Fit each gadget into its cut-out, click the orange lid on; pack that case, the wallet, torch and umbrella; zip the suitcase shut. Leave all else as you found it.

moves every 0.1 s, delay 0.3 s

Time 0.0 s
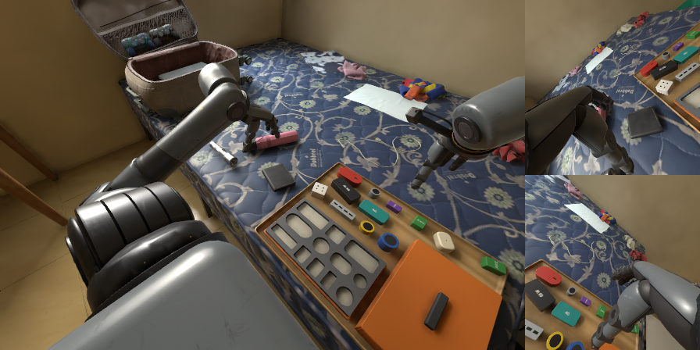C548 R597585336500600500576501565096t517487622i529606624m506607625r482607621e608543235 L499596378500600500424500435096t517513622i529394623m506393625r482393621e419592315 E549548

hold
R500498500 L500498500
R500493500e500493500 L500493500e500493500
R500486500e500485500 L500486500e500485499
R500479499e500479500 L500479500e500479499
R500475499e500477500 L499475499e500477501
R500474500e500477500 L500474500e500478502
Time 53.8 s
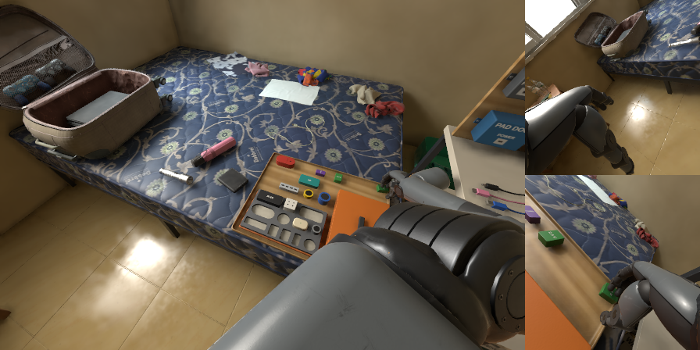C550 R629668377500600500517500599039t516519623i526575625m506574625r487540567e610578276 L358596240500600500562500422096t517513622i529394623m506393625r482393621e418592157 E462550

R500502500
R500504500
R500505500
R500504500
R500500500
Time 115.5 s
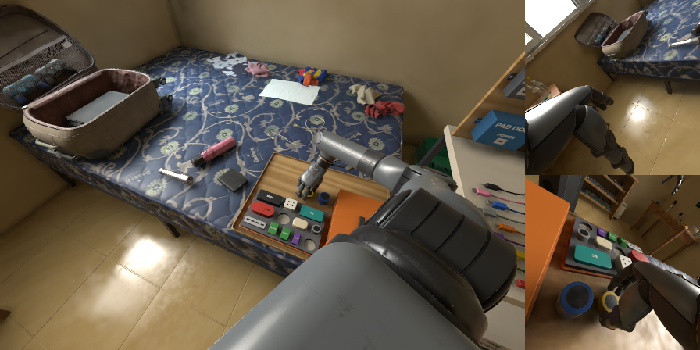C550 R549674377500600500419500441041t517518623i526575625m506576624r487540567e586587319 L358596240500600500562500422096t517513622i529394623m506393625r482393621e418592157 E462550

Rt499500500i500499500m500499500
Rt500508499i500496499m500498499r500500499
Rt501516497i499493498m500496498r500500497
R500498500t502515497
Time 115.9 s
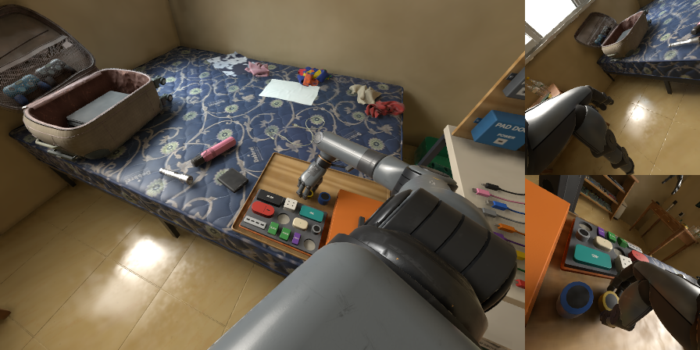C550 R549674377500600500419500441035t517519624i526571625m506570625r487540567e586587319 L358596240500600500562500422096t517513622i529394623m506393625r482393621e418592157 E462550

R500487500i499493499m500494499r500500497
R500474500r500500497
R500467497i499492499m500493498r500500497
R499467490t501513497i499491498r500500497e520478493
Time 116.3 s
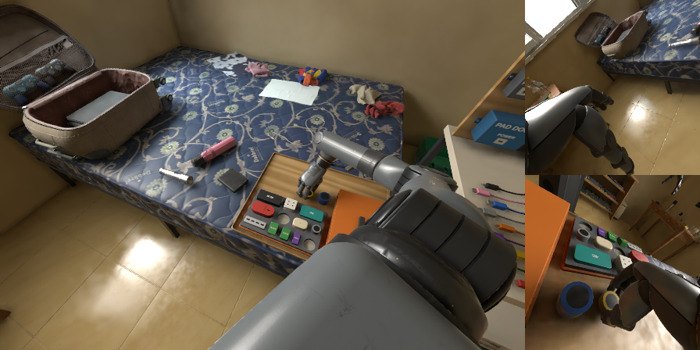C550 R549673377500600500419500441033t517521623i526571624m506570624r487540564e587586319 L358596240500600500562500422096t517513622i529394623m506393625r482393621e418592157 E462550

R497478474t501515497m500493497r500500497e525477485
R495490457t501517497i499490498m500492498
R494497448t502519496m500492497r500501497
R493500446499499501500
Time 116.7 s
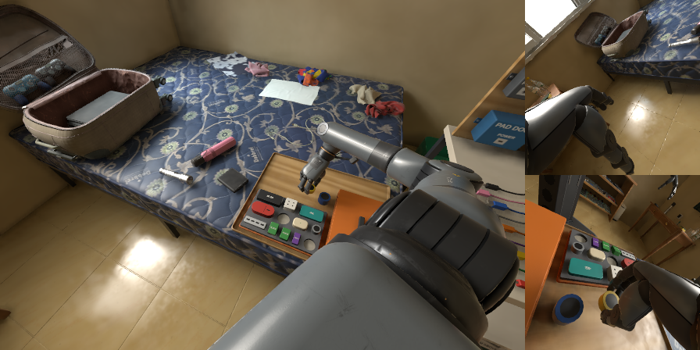C550 R549660376500600500419500441032t517521623i526570625m506570625r487541561e593579317 L358596240500600500562500422096t517513622i529394623m506393625r482393621e418592157 E462550

R493501445
R493501445500499500500t502518496r500501499
R493500445500499500500
R493501448
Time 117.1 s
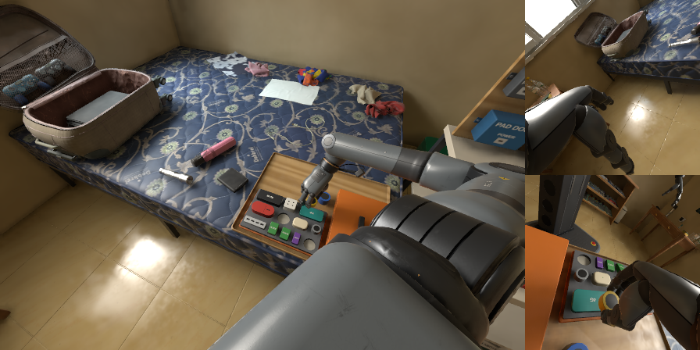C550 R546658352500600500420500440032t517521623i526570625m506570624r487541558e607569302 L358596240500600500562500422096t517513622i529394623m506393625r482393621e418592157 E462550

R495508459499499500500
R497515472
R498520486e499505500
R499520495
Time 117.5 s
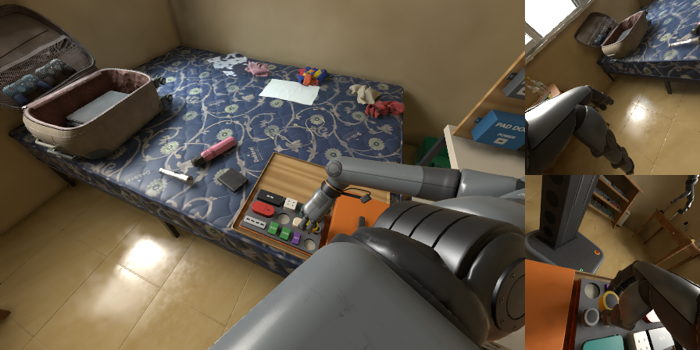C550 R543658331500600501420501440032t516521623i526570625m506570624r487542557e611564293 L358596240500600500562500422096t517513622i529394623m506393625r482393621e418592157 E462550

R500513500
hold
hold
hold
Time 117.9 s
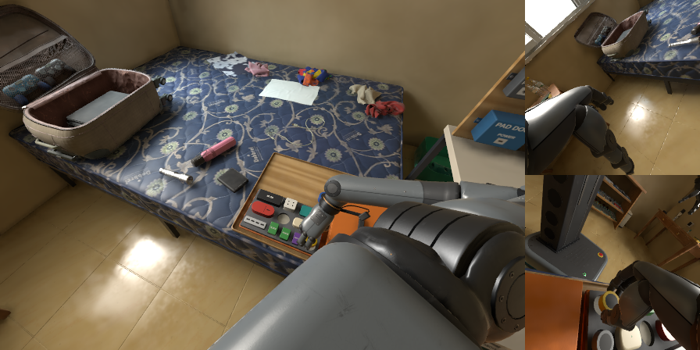C550 R542667323500600500421500439032t517521623i526570625m506570624r487542557e611567292 L358596240500600500562500422096t517513622i529394623m506393625r482393621e418592157 E462550

hold
R500501500
R499502499
R498503498
R499503499
R500504500
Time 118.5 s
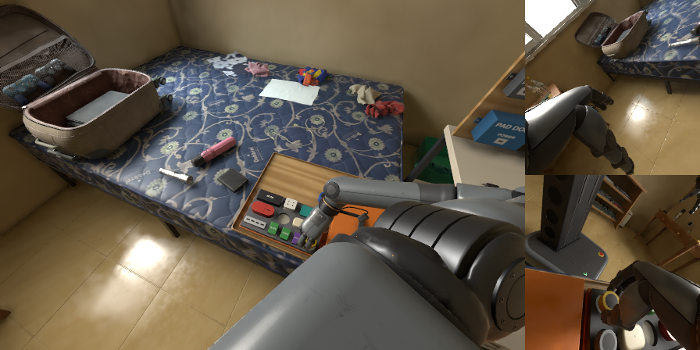C550 R542667323500600500421500439032t517521623i526570625m506570624r487542557e611567292 L358596240500600500562500422096t517513622i529394623m506393625r482393621e418592157 E462550

R500504500
R500503500
R500503500
R500503500
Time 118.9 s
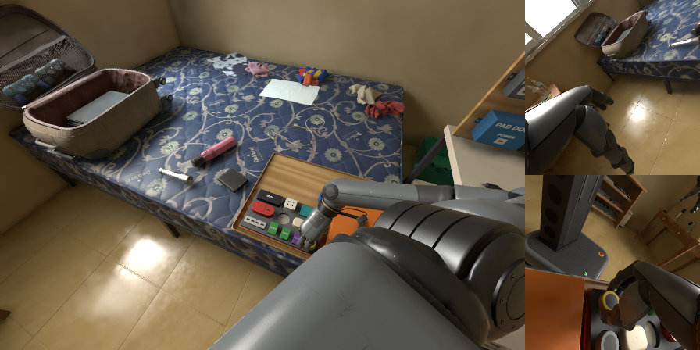C550 R542669323500600500421500439032t517521623i526570625m506570624r487542557e611569292 L358596240500600500562500422096t517513622i529394623m506393625r482393621e418592157 E462550

R500500500
Rt503518496r500501499
hold
hold
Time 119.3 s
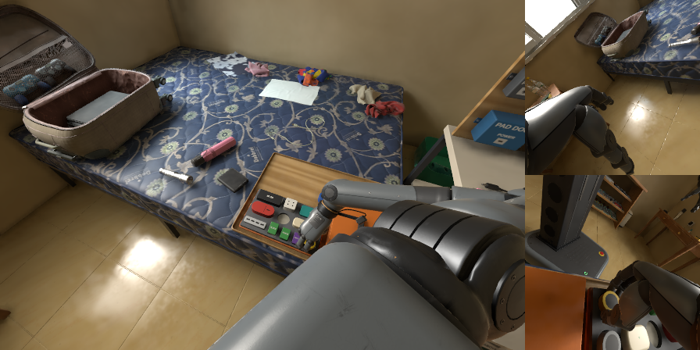C550 R542670323500600500421500439032t516521623i526570625m506570624r487542557e610570292 L358596240500600500562500422096t517513622i529394623m506393625r482393621e418592157 E462550

hold
hold
Rm500493498
R500501500t501509499i500495499m500497499
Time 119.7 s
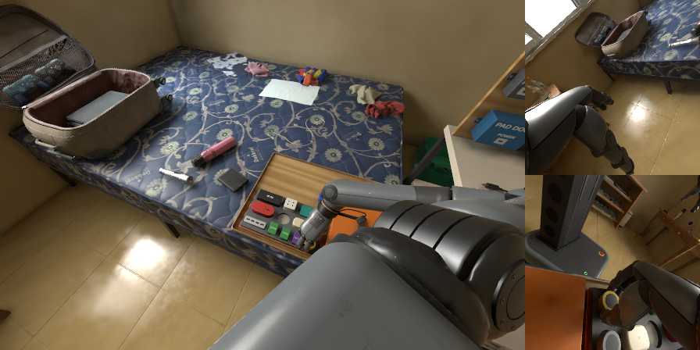C550 R542670323500600500421500439032t517521623i526570625m506569624r486543556e610569292 L358596240500600500562500422096t517513622i529394623m506393625r482393621e418592157 E462550

Rt500499500i500501500m500501500
hold
R500500500t500499500i500502500m500502500
Rt500499500i500503500m500502500
R500499500t500497500i500504500m500503500
R500497500t500491500i501511500m500509500r500498504
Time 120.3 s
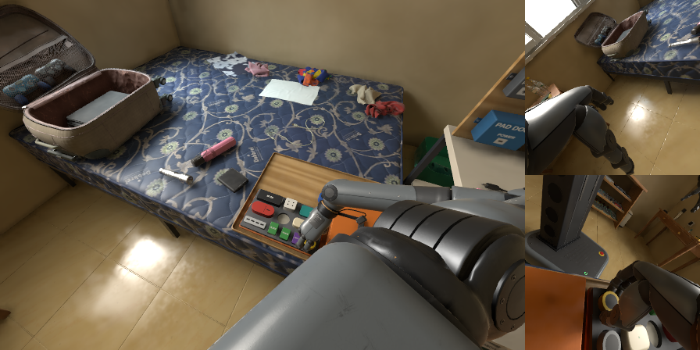C550 R542670323500600500421500439036t517519624i526571625m506571624r486543556e610569292 L358596240500600500562500422096t517513622i529394623m506393625r482393621e418592157 E462550

R500495500t500489500i501513500m500512500r500497506
R500486500t500492500i501509500m500510500r500498507
R501477501r500499506
R504475509m500502500r500500505
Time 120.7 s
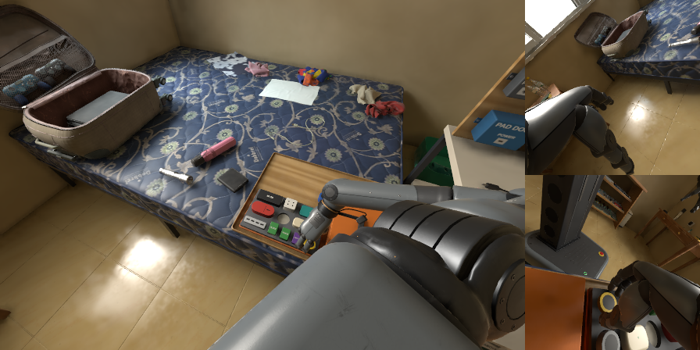C550 R542668323500600500421500439052t517512624i527581625m506579624r487541559e611569292 L358596240500600500562500422096t517513622i529394623m506393625r482393621e418592157 E462550

R508477519
R514486532
R519496541500501500500
R520500546
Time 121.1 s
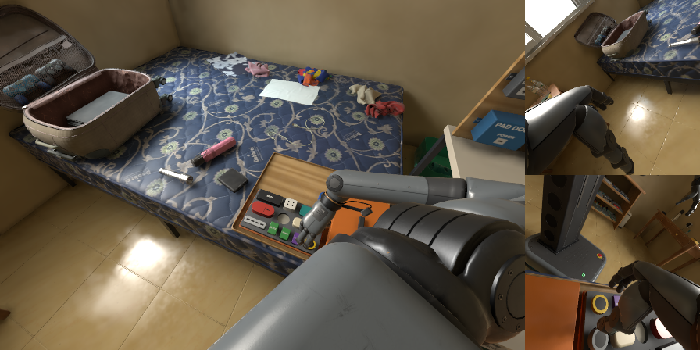C550 R544658327500600500421500439060t517508624i527585625m506585624r487540566e612563292 L358596240500600500562500422096t517513622i529394623m506393625r482393621e418592157 E462550

R520500547500501500500t500501500e490509521
R520500546e489508522
R520500546500501500500e487510523
R520500545
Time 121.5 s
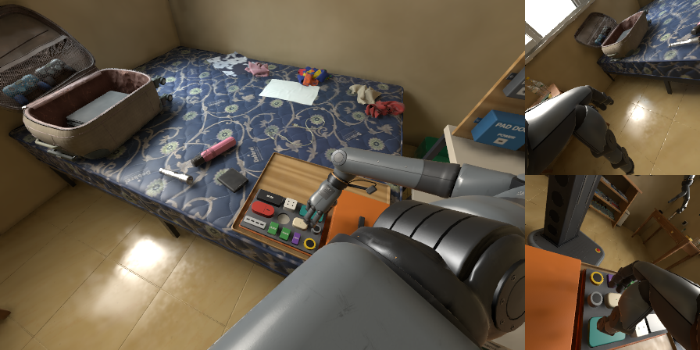C550 R552657346500600500420500440060t517508624i527585625m506585624r487541566e609567298 L358596240500600500562500422096t517513622i529394623m506393625r482393621e418592157 E462550

R519500543
R513503532
R508506519
R504505508501501499500
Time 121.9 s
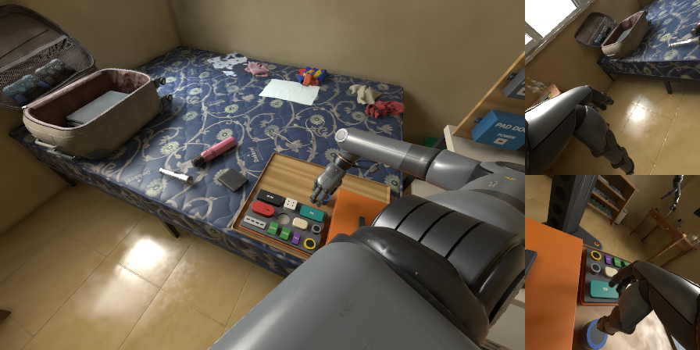C550 R561657366499600500419499441060t517508624i527585625m506585624r487541566e602572308 L358596240500600500562500422096t517513622i529394623m506393625r482393621e418592157 E462550

hold
hold
hold
hold
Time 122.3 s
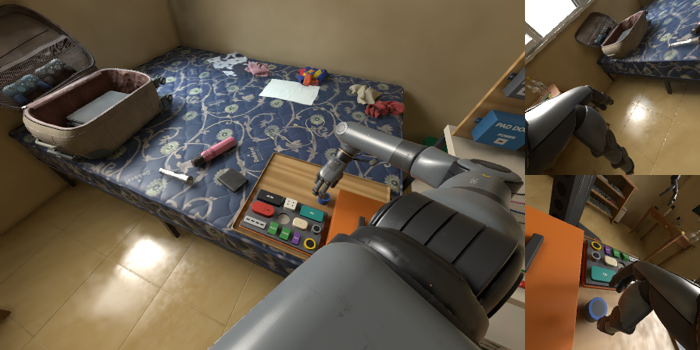C550 R563659371500600500419500441060t517508624i527585625m506585624r487541566e599575311 L358596240500600500562500422096t517513622i529394623m506393625r482393621e418592157 E462550

R502507500
R504514499
R502518499
R501518500
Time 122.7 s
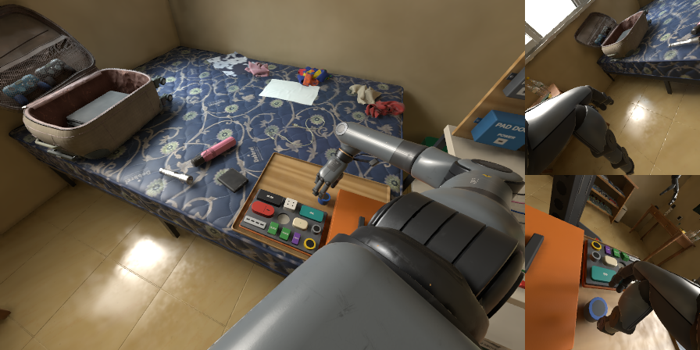C550 R563660371500600500419500441060t517508624i527585625m506585624r487541566e599575311 L358596240500600500562500422096t517513622i529394623m506393625r482393621e418592157 E462550

R500517500
R500514500
R500508500
hold
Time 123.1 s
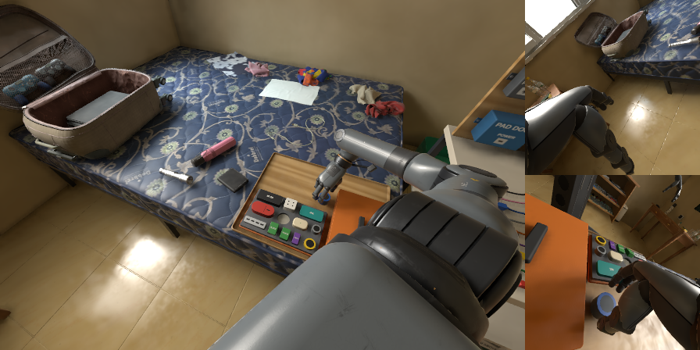C550 R564667371500600500419500441060t517508624i527585625m506585624r487541566e597579312 L358596240500600500562500422096t517513622i529394623m506393625r482393621e418592157 E462550

hold
hold
Rt500502500i500498500m500497500
Rt500504500i500496500m500495500
Rt500504500
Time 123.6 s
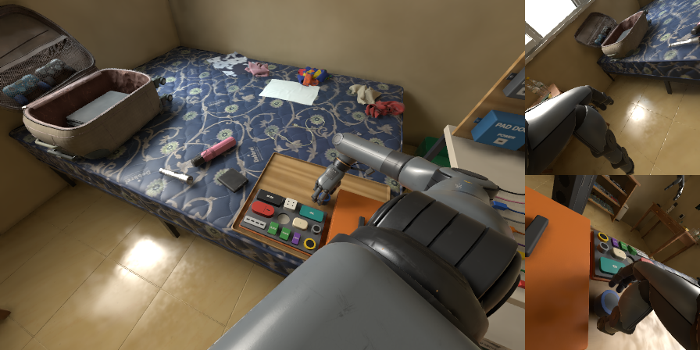C550 R564670371500600500419500441060t517509624i527585625m506585624r487541566e596581312 L358596240500600500562500422096t517513622i529394623m506393625r482393621e418592157 E462550

Rt500504500i500495500m500495500
Rt500504500i500495500m500495500
Rt500504500i500495500m500495500
Rt500504500i499495500m500495500
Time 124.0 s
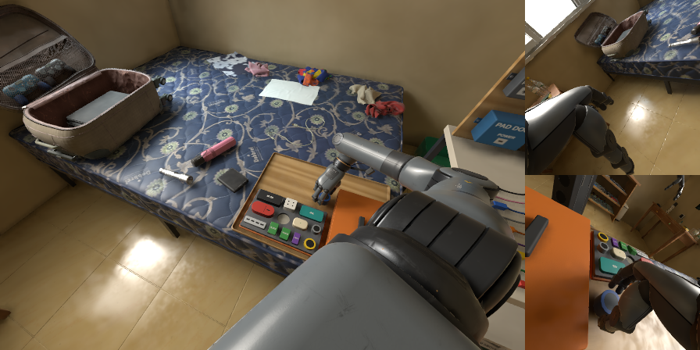C550 R564670371500600500419500441051t517512624i527581625m506580624r487541566e596581312 L358596240500600500562500422096t517513622i529394623m506393625r482393621e418592157 E462550

Rt500504500i499494500m500495500
Rt500504500i499494500m500495500
Rt500501500i500499500m500499500
Rt500508499i500497499m500498499r500500499
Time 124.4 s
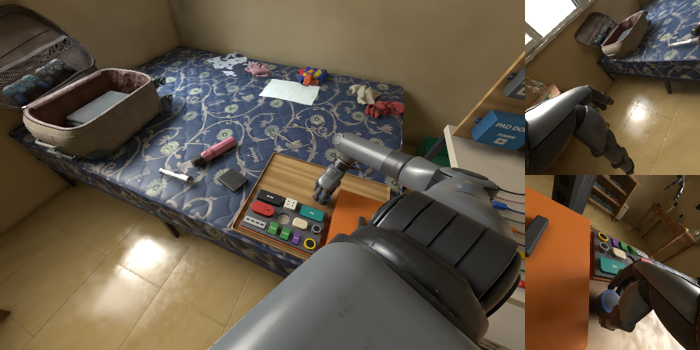C550 R564670371500600500419500441042t517516624i526575625m506574624r487541566e596581312 L358596240500600500562500422096t517513622i529394623m506393625r482393621e418592157 E462550

Rt501515497i500494498m500495498r500500497
R500498500t501520496i499491498m500492497
R500488500r500500497
R500477500t502519496i499489498m500490497r500500497
R500470499e511480498
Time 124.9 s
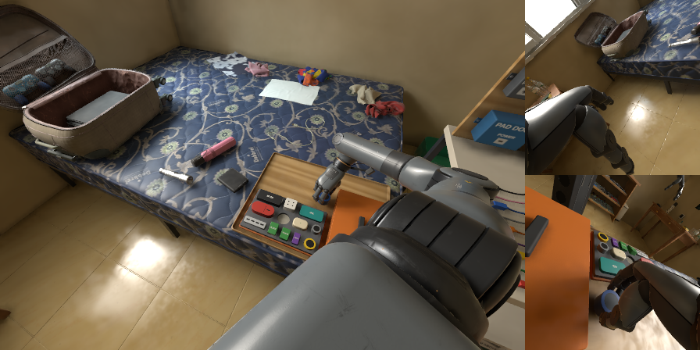C550 R564670371500600500419500441039t517518623i526573625m506573624r487541565e596581312 L358596240500600500562500422096t517513622i529394623m506393625r482393621e418592157 E462550

R498467499r500500497e511477498
R489471494500502500500
R478479488500503501500r500500497
R467488482499505501500
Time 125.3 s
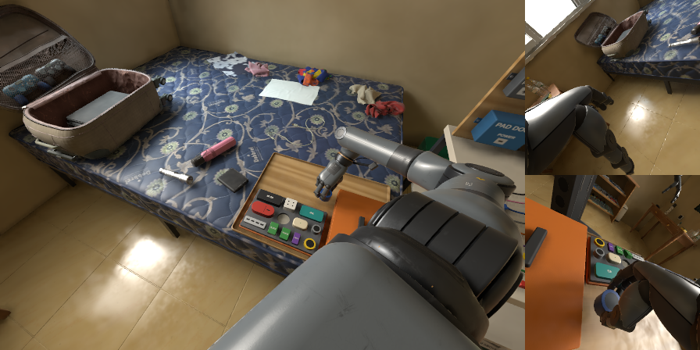C550 R564660371500600501419501441038t517518623i526573625m506572624r487541561e600573311 L358596240500600500562500422096t517513622i529394623m506393625r482393621e418592157 E462550

R460496479499507500500
R456500477500507500500r500501498e504497495
R455500476500507501500e503497497
R456499477500507501500
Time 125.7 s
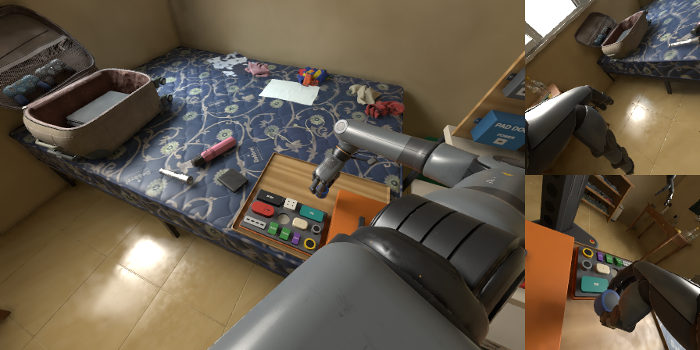C550 R553652365500600500416500446038t517518623i526573625m506572624r487541558e604569307 L358596240500600500562500422096t517513622i529394623m506393625r482393621e418592157 E462550

R456500477500507500500r500502499
R460502479500507500500
R466506482500506501500
R478515489
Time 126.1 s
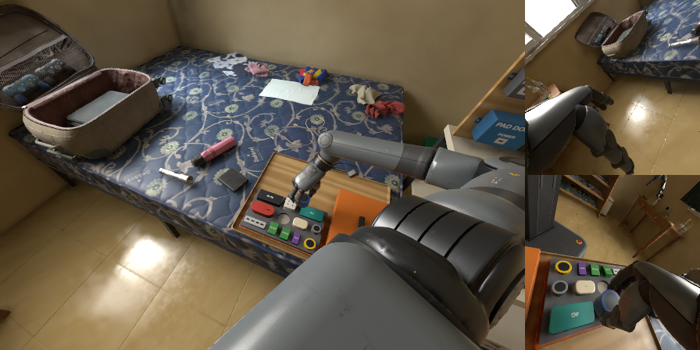C550 R536652356500600500411500455038t517518623i526573625m506572624r487542557e605568306 L358596240500600500562500422096t517513622i529394623m506393625r482393621e418592157 E462550

R490522495
R498523499
R500519500
R500511500
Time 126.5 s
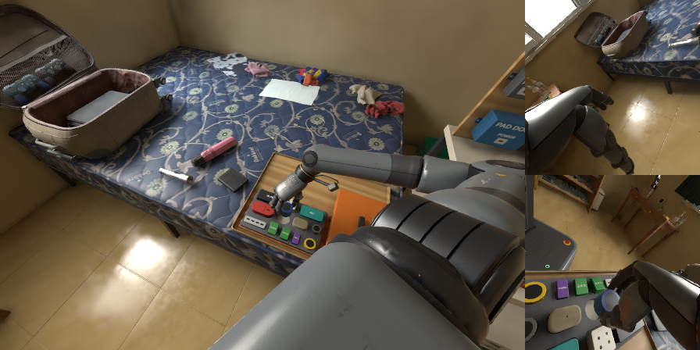C550 R521656348500600500408500462038t517518623i526573625m506572624r486543556e602573308 L358596240500600500562500422096t517513622i529394623m506393625r482393621e418592157 E462550

hold
hold
hold
hold
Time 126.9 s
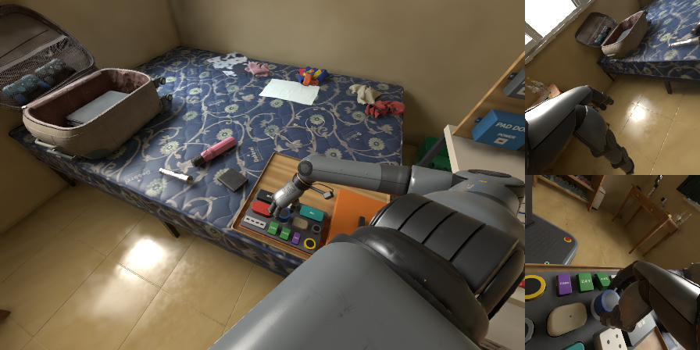C550 R520663348500600500408500462038t517518623i526573625m506572624r486543556e601577307 L358596240500600500562500422096t517513622i529394623m506393625r482393621e418592157 E462550

R501500500
R501502500
R500504501
R500504501
R500504500
R500504499
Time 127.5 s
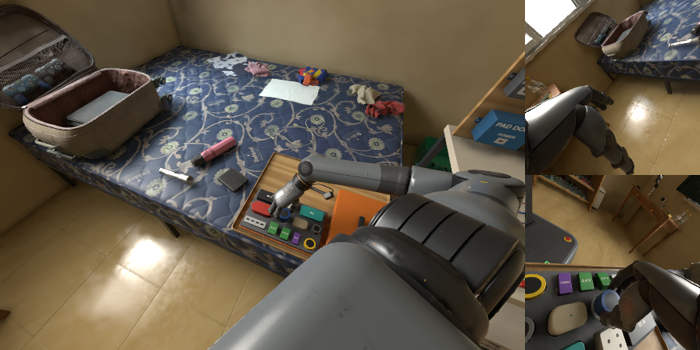C550 R521664348500600500408500462038t517518623i526573625m506572624r486543556e601577307 L358596240500600500562500422096t517513622i529394623m506393625r482393621e418592157 E462550

R500504500
R500505500
R500505500
R500504500
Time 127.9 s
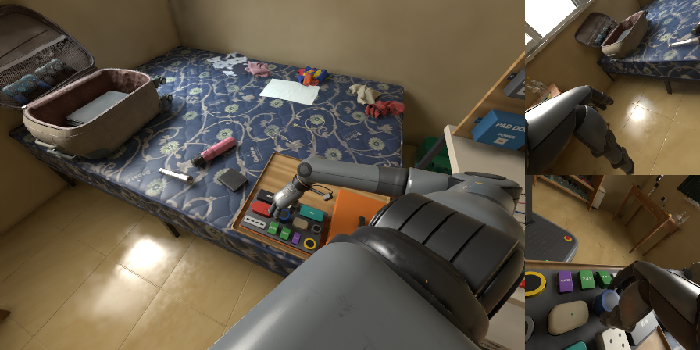C550 R521666348500600500408500462038t517518623i526573625m506572624r486543556e600579307 L358596240500600500562500422096t517513622i529394623m506393625r482393621e418592157 E462550

R500502500
R500501500
hold
hold
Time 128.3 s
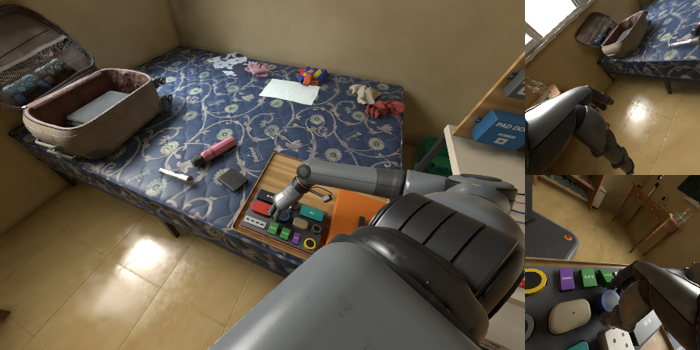C550 R521668348500600500408500462038t517518623i526573625m506572624r486543556e600580307 L358596240500600500562500422096t517513622i529394623m506393625r482393621e418592157 E462550

R500501500t501509499i500495499m500495499
Rt499500500i500499500m500499500
Rt500499500i500501500m500501500
Rt500499500i500502500m500502500
R501500500t500499500i500503500m500503500
R500499500t500498500i500503500m500503500
R500497500t500495500i501506500m500507500r500498504
R500494500t500496500r500499505
R500485500r500499505e505487502
R500475500r500499506
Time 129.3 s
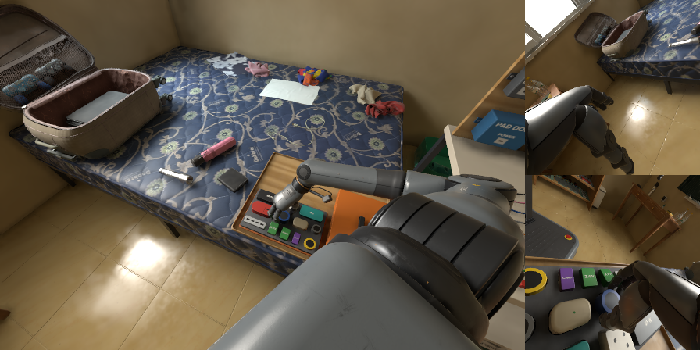C550 R521668348500600500408500462044t516515624i526576625m506576624r486543556e600580307 L358596240500600500562500422096t517513622i529394623m506393625r482393621e418592157 E462550

R500472499r500499505
R500475500r500499504
R500486500500500500500r500499503
R500496500
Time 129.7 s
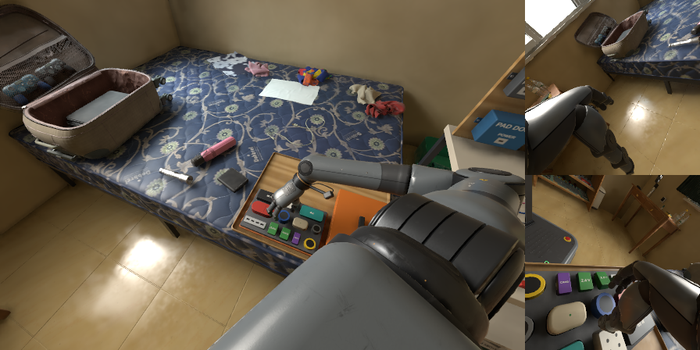C550 R521660348500600500408500462053t516512624i527581625m506582624r487541563e602573308 L358596240500600500562500422096t517513622i529394623m506393625r482393621e418592157 E462550

hold
hold
Ri500502500m500499500
Rt501495501i501507501m500490497
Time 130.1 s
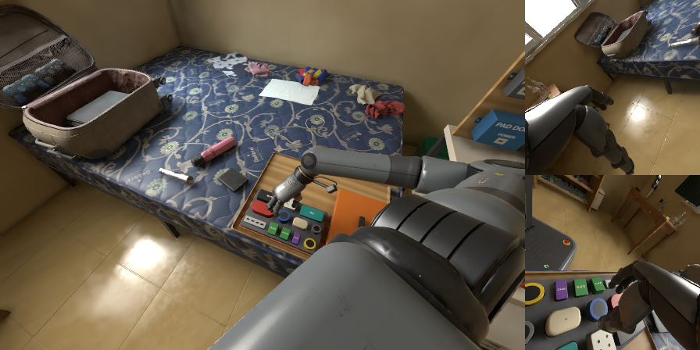C550 R521655348500600500408500462054t516511623i527581625m506582624r487540567e603571308 L358596240500600500562500422096t517513622i529394623m506393625r482393621e418592157 E462550

Rt500486501i501515501m500471481
Rt501481499i502517500m500466462
Rt500481497i501516498m500475457
Ri501510498m500490471
hold
Rm500499495
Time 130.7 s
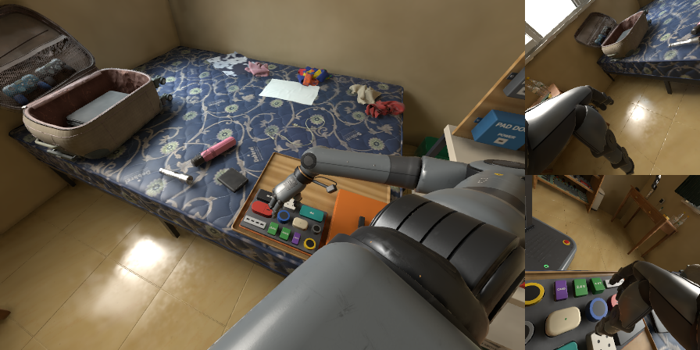C550 R521655348500600500408500462059t517499624i528595626m506554606r487540567e603571308 L358596240500600500562500422096t517513622i529394623m506393625r482393621e418592157 E462550

hold
hold
hold
hold
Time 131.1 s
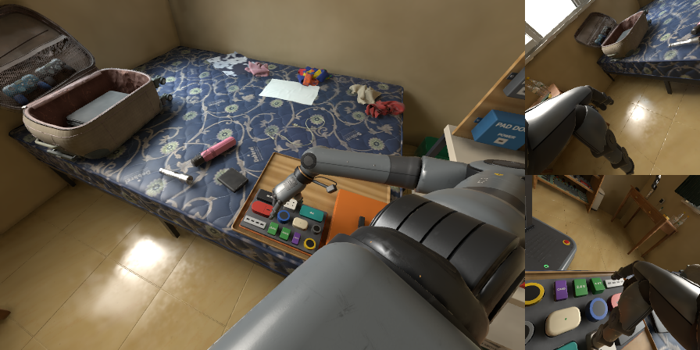C550 R521655348500600500408500462071t517487622i529605624m506544575r487540567e603571308 L358596240500600500562500422096t517513622i529394623m506393625r482393621e418592157 E462550

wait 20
R496501495498491502500t500510502i499493501
R491503490495482504500t500516502i499488501
R487505486493474506500t500517498i498485500
R485506484492469508500t500513493i499488495
R484507482492467508500t500511488i499487488
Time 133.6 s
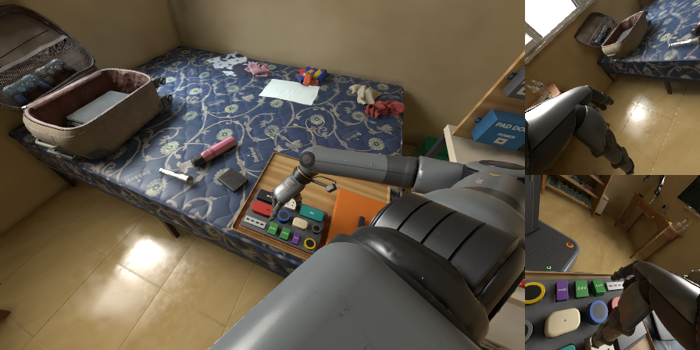C550 R519655346498600498411497454064t517492623i529601625m506544575r487540567e602572309 L358596240500600500562500422096t517513622i529394623m506393625r482393621e418592157 E462550

R484507482492467508500t500504493i500495493
R488506487494474506500t500504493i500497493
R492505491496483504500t500501500i500499500
R496503495498492501500t501506500i500494499m500500498r500501498
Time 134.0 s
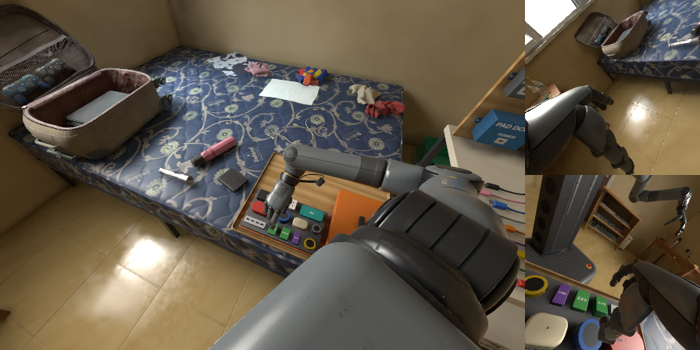C550 R512658337490598482448479417035t517511613i527581616m506544575r487540567e590585317 L358596240500600500562500422096t517513622i529394623m506393625r482393621e418592157 E462550

R498501498499497500500t500501500i500499500m500500501r500501500
R500500500t501504498i500497498m500500499r500500499
Rt500506498i499495498m500500497r500500497
Rt500507498i499493498r500500497
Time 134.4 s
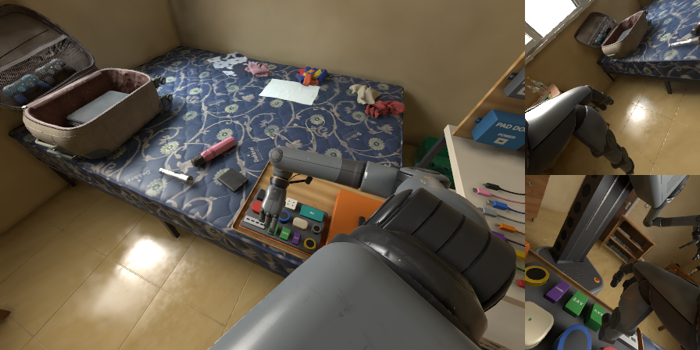C550 R509660335490597476463474411031t517514613i527579615m506544574r487540566e585588319 L358596240500600500562500422096t517513622i529394623m506393625r482393621e418592157 E462550

Rt499497500i500503500m500500502r500500501
Rt500494500i501506499
Rt500493500
R500501500r500500501
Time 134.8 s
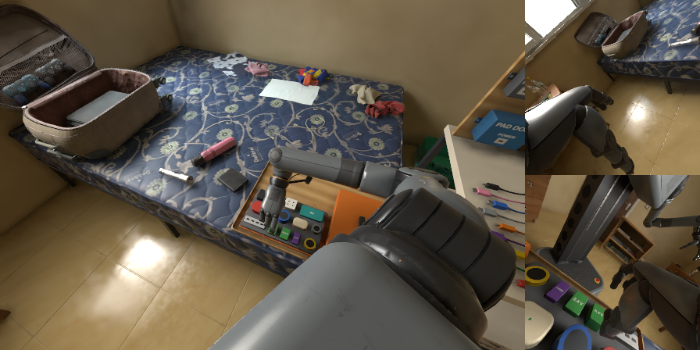C550 R509660335490597476463474411022t517520610i526573612m506544571r487541564e584588320 L358596240500600500562500422096t517513622i529394623m506393625r482393621e418592157 E462550

R501507500
R501513500
R501514500
R500512500
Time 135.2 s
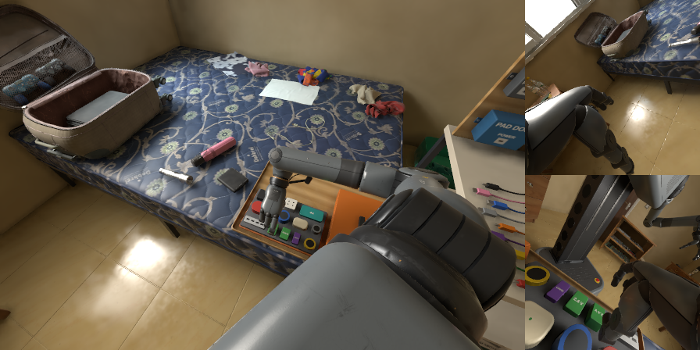C550 R510661335490597476463474411033t517513610i527580612m506544575r487540566e584589320 L358596240500600500562500422096t517513622i529394623m506393625r482393621e418592157 E462550

R500507499
hold
hold
hold
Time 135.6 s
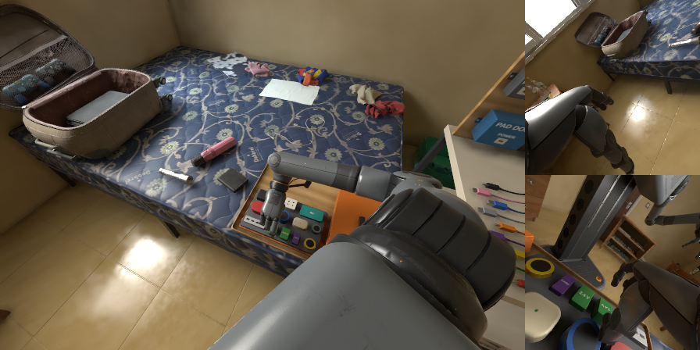C550 R510666335490597476463474411033t517513610i527580612m506544575r487540566e582591319 L358596240500600500562500422096t517513622i529394623m506393625r482393621e418592157 E462550

hold
R500502500
R499504499
R499505498
R499506497
R501500500
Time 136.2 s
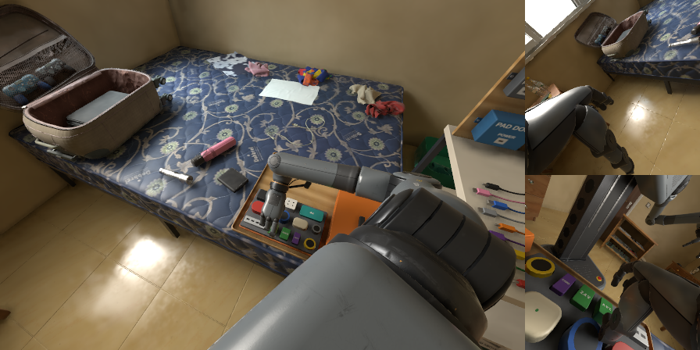C550 R510666335490597476463474411033t517513610i527580612m506544575r487540566e582591319 L358596240500600500562500422096t517513622i529394623m506393625r482393621e418592157 E462550

hold
hold
R500500500
hold
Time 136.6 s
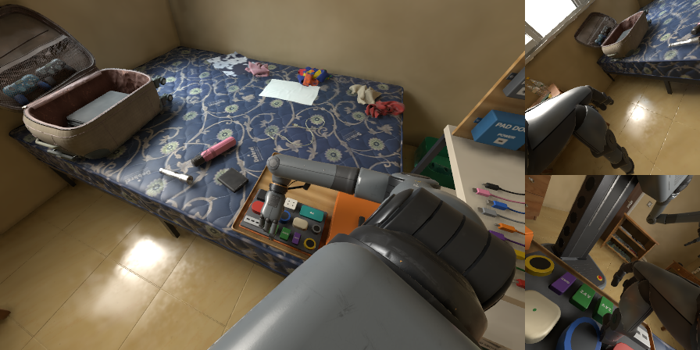C550 R510667335490597477463475410033t517513610i527580612m506544575r487540566e582591319 L358596240500600500562500422096t517513622i529394623m506393625r482393621e418592157 E462550

Rt501500500
R500496500
R500483500
R500468500
